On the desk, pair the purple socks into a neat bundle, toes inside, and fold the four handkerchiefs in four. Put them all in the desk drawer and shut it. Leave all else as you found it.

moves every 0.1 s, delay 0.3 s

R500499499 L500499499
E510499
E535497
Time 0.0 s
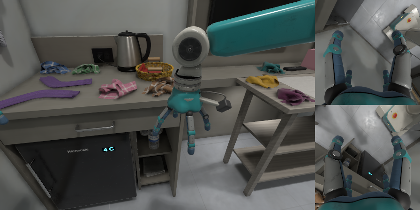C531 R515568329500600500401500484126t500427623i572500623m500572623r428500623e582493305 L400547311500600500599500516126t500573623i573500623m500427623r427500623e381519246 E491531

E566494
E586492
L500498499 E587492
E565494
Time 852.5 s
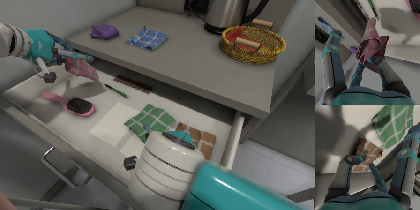C549 R512589291519583553552446566017t500485623i596500609m500515623r404500608e561535222 L435558352526562574479578442000t500502624i575500622m500490628r417500619e367480296 E531549

R502486499501497498500
R503487499501497498500
R504487499501497498500
R504487499501497498500
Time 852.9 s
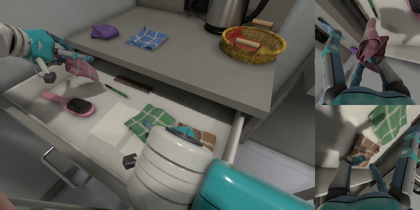C549 R512583290519582554550444566017t500485623i596500609m500515623r404500608e563534222 L435558352526562574479578442000t500502624i575500622m500490628r417500619e367480296 E531549

R504487499501498498500
R505487499501498498500e509496504
R506488499501497498500
R505489499
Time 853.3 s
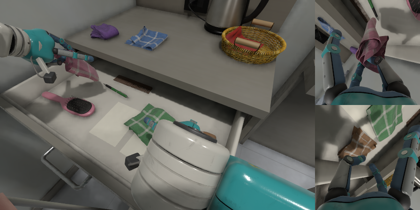C549 R514577290519580556545442568017t500485623i596500609m500515623r404500608e566534223 L435558352526562574479578442000t500502624i575500622m500490628r417500619e367480296 E531549

R504491499501499499500
R504494500501499499500
R502496500
hold
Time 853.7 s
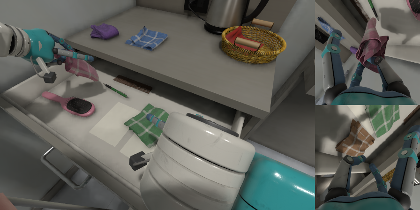C549 R516573289519579558542440568017t500485623i596500609m500515623r404500608e570532224 L435558352526562574479578442000t500502624i575500622m500490628r417500619e367480296 E531549

hold
hold
R502496499500499499500 L499499501501498500500
R505493498501498499500 L497499501503496499500
R508490498501498498500 L497499502505493498500
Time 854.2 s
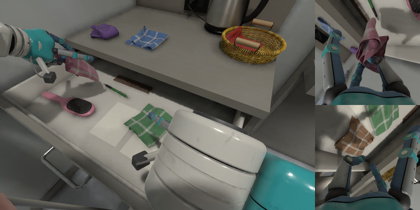C549 R517571290519579559541439568017t500485623i596500609m500515623r404500608e571532224 L435558352526562574479578442000t500502624i575500622m500490628r417500619e367480296 E531549

R510487497501498498500 L496499503506491498500
R512485496501498498500 L495499503507490497500
R513485496501497497500 L494499503508490497500
R513485495502497497500e516493501 L494499503509489498500
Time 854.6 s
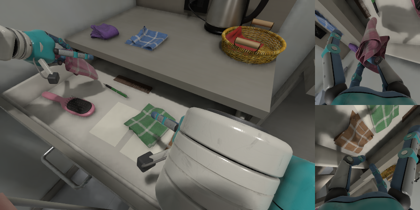C549 R520568289519578560538438569017t500485623i596500609m500515623r404500608e574531224 L434558353521558579485582444000t500502624i575500622m500490628r417500619e366483294 E531549

R514486495502497497500 L495499504508489498500
R514486495501497498500 L496500504506488498500
R513487494501497498500 L495499504504487498500
R513487494502497497500 L495499503503486499500
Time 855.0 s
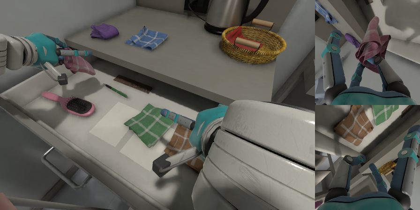C549 R525563287520576562533435569017t500485623i596500609m500515623r404500608e580529224 L431558355512548587495587452000t500502624i575500622m500490628r417500619e367492291 E531549

R514488494502498497500 L495500503502486499500
R514489494501498497500 L496500504502487499500e511517502
R514489494501497497500 L496499504502487500500
R514489493502497498500 L495500503502486500500
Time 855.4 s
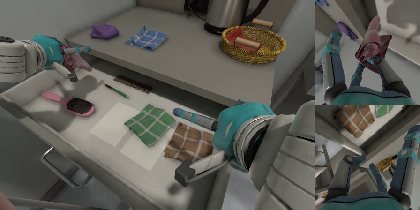C549 R531557285519574565527433569017t500485623i596500609m500515623r404500608e587526222 L429558357495542591507591458000t500502624i575500622m500490628r417500619e370502288 E531549

R514490492502497498500e517491494 L495500504502486499500
R514491492502498498500e516491494 L495500504502486499500
R514492492502500498500e514494492 L495500504502486499500
R515493492502501499500e513496491 L496500503502487500500e515519497
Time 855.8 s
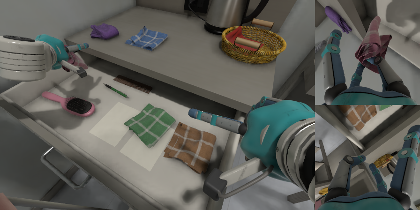C549 R538552282519571567521430568017t500485623i596500609m500515623r404500608e594524220 L426559358475539588517592464000t500502624i575500622m500490628r417500619e375509289 E531549

R515492492503501499500 L496499504501487500500e517522493
R515492491503501499500 L495500504501486500500e519523492
R515493491502501499500 L494500504501486500500e521522493
R516493491502501499500 L495500504500486500500e522521494
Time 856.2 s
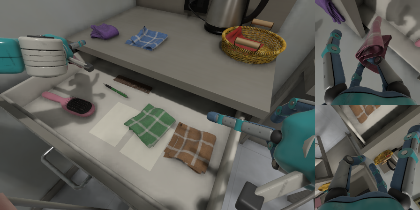C549 R544550279520569569519428566017t500485623i596500609m500515623r404500608e601520216 L424559360459538583524592470000t500502624i575500622m500490628r417500619e382517289 E531549

R516493491503501500500 L495500505500486499500e524519495
R515494490503501500500 L495500505501486499500e525517496
R515495490502500499500 L495500504501487500500e525516497
R515496491502500499500 L496501504501488500500e525514498
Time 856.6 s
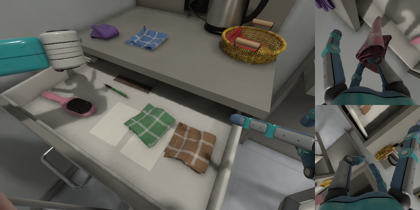C549 R552547274522566572519425563017t500485623i596500609m500515623r404500608e607518211 L421560362441538571531592477000t500502624i575500622m500490628r417500619e391527285 E531549

R514496492502501499500 L496501504500489500500e524512499
R511496493502501499500 L497500503500491500500e520509500
R507497494 L497500501500493500500
R504498497501500500500 L498499501
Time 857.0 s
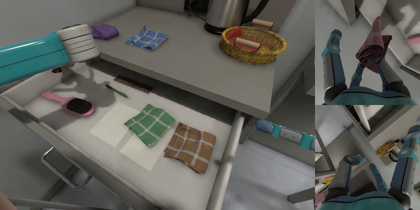C549 R558545270523563574519422560017t500485623i596500609m500515623r404500608e613515204 L418561364428538558535592484000t500502624i575500622m500490628r417500619e402534284 E531549

L499498500501499500500
hold
hold
hold
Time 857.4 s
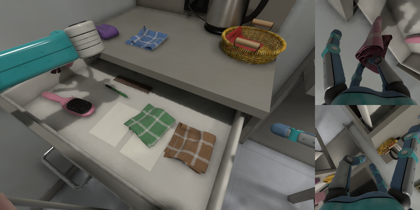C549 R561544269524561575519421559017t500485623i596500609m500515623r404500608e615513200 L417561365423538552537592487000t500502624i575500622m500490628r417500619e408536284 E531549

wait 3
R500499499
L500499500
L501500501501499499500e506503497
L502501501502498498500e511505496
L504503501502497497500
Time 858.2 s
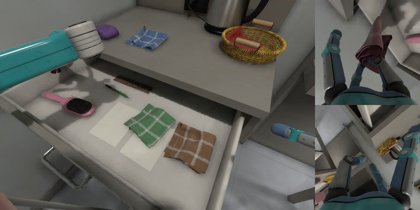C549 R561544269524561575519421559017t500485623i596500609m500515623r404500608e615513200 L417561364423537552537592488000t500502624i575500622m500490628r417500619e408536284 E531549

L504504502503496496500e514506498
L504506503505496495500e516507496
L504507502505495495500e516505496
L503507502504496496500e513504497
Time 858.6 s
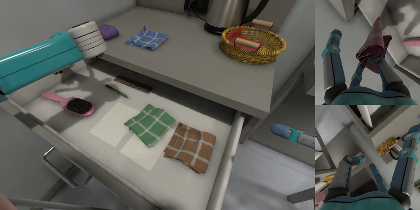C549 R561545269524561575519421559017t500485623i596500609m500515623r404500608e615513200 L419563365423539550540591491000t500502624i575500622m500490628r417500619e411538283 E531549

L501508501502498497500e510504496
L500509501
L499510501500500499500
L499510501500500498500
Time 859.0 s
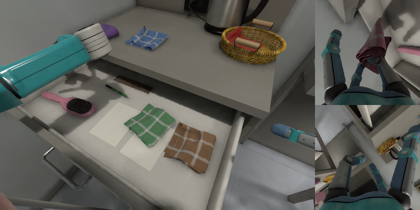C549 R561544269524562575519421559017t500485623i596500609m500515623r404500608e615513200 L420566366423541548547588500000t500502624i575500622m500490628r417500619e418540282 E531549

L500510500501499498500
L500510500500500498500
L500509500499500498500
L500509499498500498500
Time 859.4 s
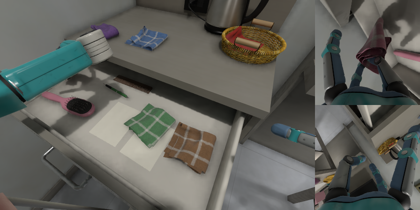C549 R561544269524562575519421559017t500485623i596500609m500515623r404500608e615513200 L420571367423543548549587500000t500502624i575500622m500490628r417500619e420541281 E531549

L502509498497501498500
L503508497496501498500
L504508495496501498500
L505508495496502497500
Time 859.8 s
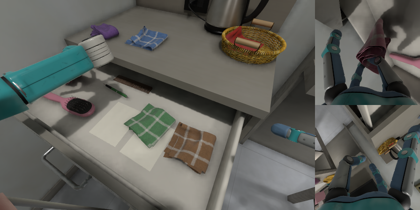C549 R561544269524562575519421559017t500485623i596500609m500515623r404500608e615513200 L420576367424545547551586499000t500502624i575500622m500490628r417500619e421541281 E531549

L505508495496502497500
L504507495495502498500
L504507495493503499500
L504507495493504499500
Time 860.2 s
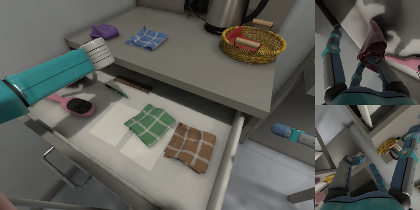C549 R561544269524562575519421559017t500485623i596500609m500515623r404500608e615513200 L422580365427551546554584493000t500502624i575500622m500490628r417500619e422542280 E531549

L504507494493504498500
L504506494493504498500
L503506494493503499500
L503504495494502499500e505502496
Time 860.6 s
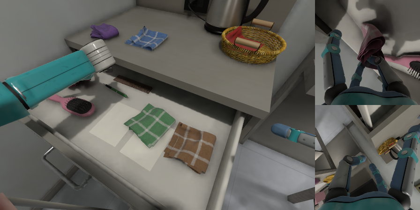C549 R561544269524562575519421559017t500485623i596500609m500515623r404500608e615513200 L424584363431557544555581481000t500502624i575500622m500490628r417500619e422542279 E531549

L503503497496502499500e507502494
L501501498
Lt500484490
L500498500500500500500
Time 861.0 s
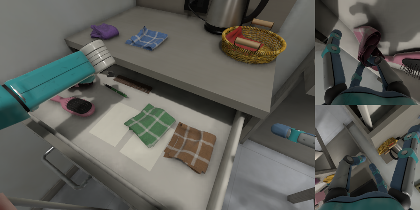C549 R561544269524562575519421559017t500485623i596500609m500515623r404500608e615513200 L426587360434563541556578471000t500502624i575500622m500490628r417500619e423543277 E531549

L500498500
hold
hold
hold
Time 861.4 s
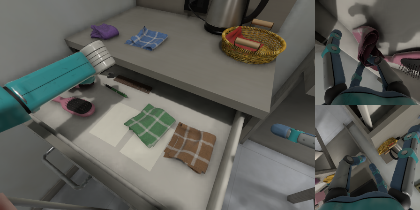C549 R561544269524562575519421559017t500485623i596500609m500515623r404500608e615513200 L426588360434563541555578470000t500502624i575500622m500490628r417500619e423543277 E531549

L501499501499501501500
L502499503499501502500
L503498504499502502500
L504498505499502503500
L505499506498502504500
L506499507498503504500
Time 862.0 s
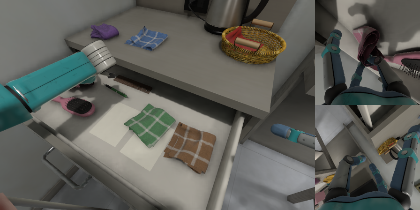C549 R561544269524562575519421559017t500485623i596500609m500515623r404500608e615513200 L427588361434562541554578469000t500502624i575500622m500490628r417500619e424543278 E531549

L506499507498503503500
L506499507498502503500
L506499508498502503500
L506499509498503502500
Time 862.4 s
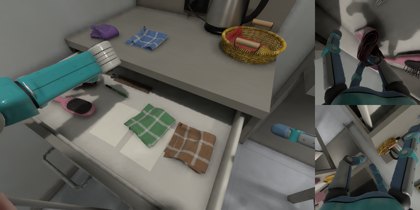C549 R561544269524562575519421559017t500485623i596500609m500515623r404500608e615513200 L428587363432560542549580465000t500502624i575500622m500490628r417500619e426542281 E531549

L506500508498503502500
L505501506498502502500
L503502503498501500500
L502504500498501498500
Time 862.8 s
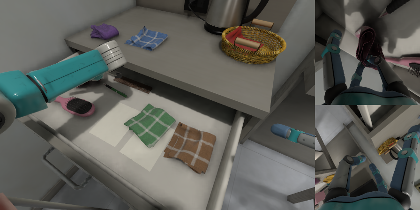C549 R561544269524562575519421559017t500485623i596500609m500515623r404500608e615513200 L431588367431558543543581460000t500502624i575500622m500490628r417500619e429541285 E531549

L501507498498500496500
L500507497497500496500
L499505496498500496500
L498502494500499496500e500503492
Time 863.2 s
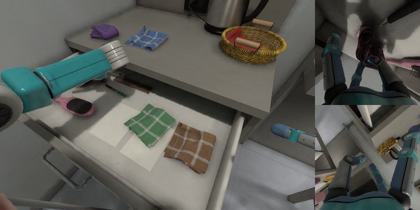C549 R561544269524562575519421559017t500485623i596500609m500515623r404500608e615513199 L433589369431559543542580457000t500502624i575500622m500490628r417500619e431540287 E531549

L496500492500499497500e501505488
L495499490499499498500e499505487
L495499490499499498500
L495499490499500498500
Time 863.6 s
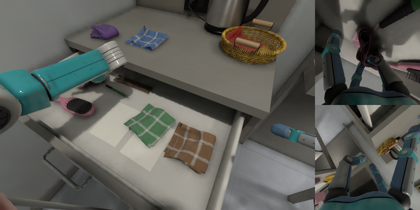C549 R561544269524562575519421559017t500485623i596500609m500515623r404500608e615513199 L433592368435564541546576455000t500502624i575500622m500490628r417500619e431541285 E531549

L495499491498501498500
L496500491497502499500
L496500492497502499500
L496500493497502499500
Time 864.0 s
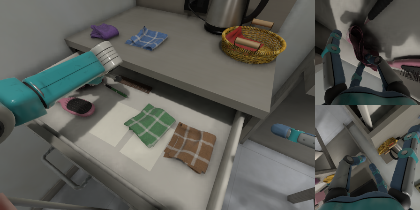C549 R561544269524562575519421559017t500485623i596500609m500515623r404500608e615513200 L431592363437567539550574454000t500502624i575500622m500490628r417500619e429543280 E531549

L497499494
L498499496498501500500e502502494
hold
L500499499
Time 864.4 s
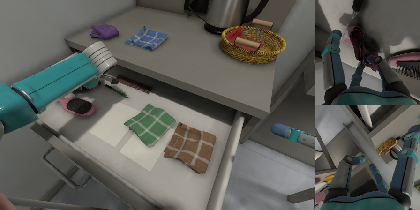C549 R561544269524562575519421559017t500485623i596500609m500515623r404500608e615513200 L429593360439570538550571450000t500502624i575500622m500490628r417500619e426543276 E531549

hold
hold
L500501499500500499500
L500502499499500499500
L499503499499500499500
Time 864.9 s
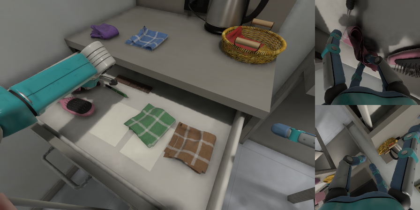C549 R561544269524562575519421559017t500485623i596500609m500515623r404500608e615513200 L429593358440571537549570448000t500502624i575500622m500490628r417500619e427544275 E531549

L500503499499500498500
L500502500498501498500
L501501501499501498500e506500499
L502500503e510500499
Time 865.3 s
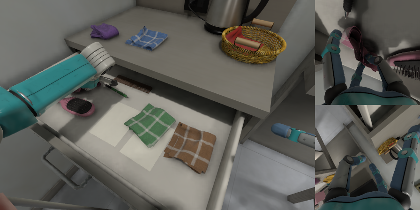C549 R561544269524562575519421559017t500485623i596500609m500515623r404500608e615513200 L429594358441572537550568447000t500502624i575500622m500490628r417500619e427544275 E531549

L503499503499500499500e509500501
L502499504e506500503
L502499503
hold
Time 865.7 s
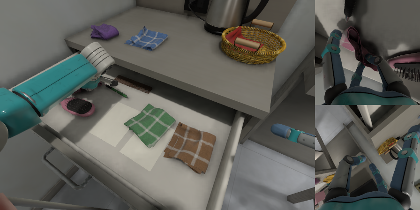C549 R561544269524561575519421559017t500485623i596500609m500515623r404500608e615513200 L429595359443574536552566446000t500502624i575500622m500490628r417500619e429544275 E531549

hold
L500499500
hold
Lr498500498
Lt500491493i505500498m500522486r496500497
Lt500503498i512500494m500507493r494500496
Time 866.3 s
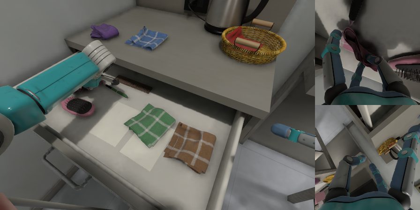C549 R561544269524562575519421559017t500485623i596500609m500515623r404500608e615513200 L430595360443574535552566445000t500502624i575500622m500490628r417500619e431544276 E531549

Lt500512499i516500491m500496495r489500492
Lt500513500m500494496r489500492
Lt500512500i509500493m500492497r494500495
Lt500505500i506500495m500495500r497500497
Lt500501500i505500496m500498501r496500496
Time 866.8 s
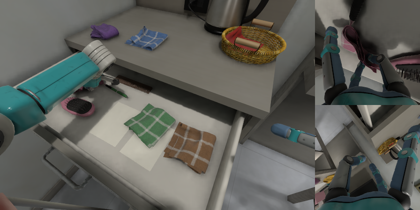C549 R561544269524562575519421559017t500485623i596500609m500515623r404500608e615513200 L430595360443574535552566445001t500506623i586500617m500491624r413500616e431544276 E531549

hold
hold
Lt500499500
hold
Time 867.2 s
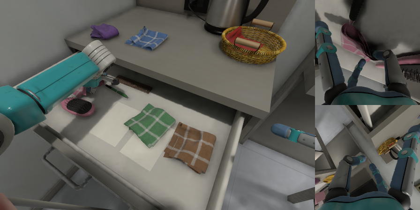C549 R561544269524562575519421559017t500485623i596500609m500515623r404500608e615513200 L430595360443574535552566445018t500516623i595500610m500485622r407500611e431544276 E531549

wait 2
L501497499
L503495497
L505493496499501500500
L506492496
L507490496500500501500
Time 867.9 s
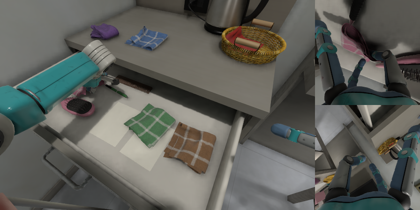C549 R561544269524562575519421559017t500485623i596500609m500515623r404500608e615513200 L430595360443574535552566445017t500515623i596500609m500485623r404500608e431544276 E531549

L506488496501499501500
L505487496502499501500
L505487495502499501500
L504487495503499501500
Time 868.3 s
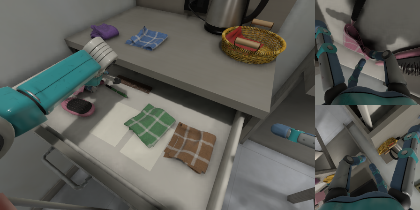C549 R561544269524562575519421559017t500485623i596500609m500515623r404500608e615513200 L433592358443574535551566444017t500515623i596500609m500485623r404500608e432544274 E531549

L503487496503500501500
L503487496504502502500
L502487495505503503500
L502487495505503503500
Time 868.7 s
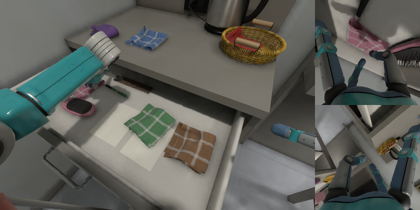C549 R561544269524562575519421559017t500485623i596500609m500515623r404500608e615513200 L435587357442572537551568447017t500515623i596500609m500485623r404500608e433545272 E531549

L502487495504503502500
L501488495504502502500
L501487495505502503500
L501488495504503503500
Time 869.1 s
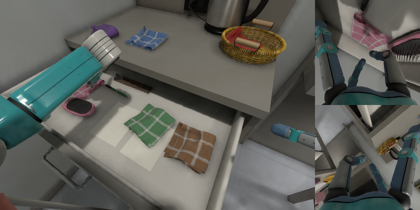C549 R561544269524562575519421559017t500485623i596500609m500515623r404500608e615513200 L436581355441567544547573450017t500515623i596500609m500485623r404500608e431545268 E531549

L500489496504503502500
L499491497503502502500
L499492498502501501500
hold
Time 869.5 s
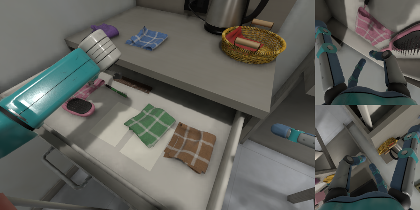C549 R561544269524562575519421559017t500485623i596500609m500515623r404500608e615513200 L437576353440562550542578453016t500515623i596500609m500485623r404500608e429546265 E531549

hold
hold
hold
Le507501495
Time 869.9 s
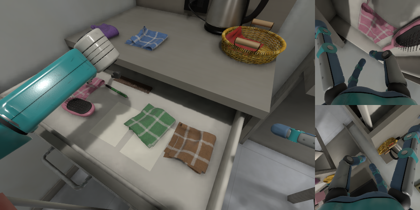C549 R561544269524562575519421559017t500485623i596500609m500515623r404500608e615513200 L437573352440560554540580455016t500515623i596500609m500485623r404500608e428546263 E531549

Le514501491
L500498499502500500500t500507500m500494500e513501489
L501496498504502499500e504501489
L501495496506503497500m500494500
L503493495510504496500
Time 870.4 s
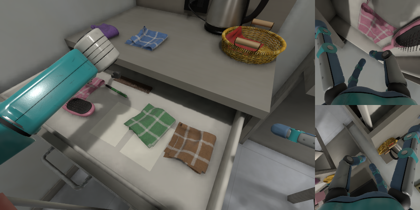C549 R561544269524562575519421559017t500485623i596500609m500515623r404500608e615513200 L437573352440560554540580455016t500515623i596500609m500485623r404500608e431546261 E531549

L504491494513505495500
L505490493514506494500
L506489493514508494500
L507489492514509494500
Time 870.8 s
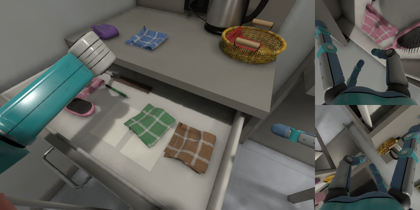C549 R561544269524562575519421559017t500485623i596500609m500515623r404500608e615513200 L438571351445556562541583462029t500521623i596500609m500479623r404500608e430546255 E531549

L508490492514509494500
L510491492514510495500
L511492491513512495500
L511493490511514496500
